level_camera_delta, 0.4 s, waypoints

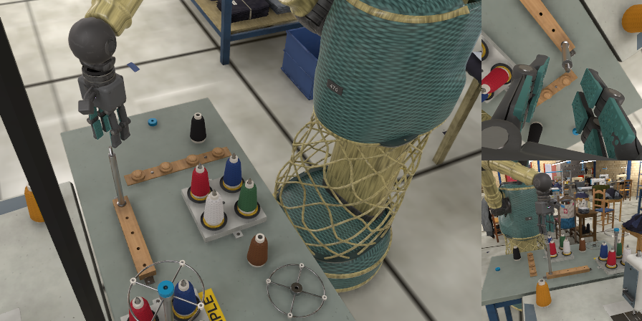R -255 701 767, 0 100 0, -86 0 50, 40. Base. Camera 980, 4 71 70, 100 -6 0

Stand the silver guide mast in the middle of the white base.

R490512500500500501500 B500500500
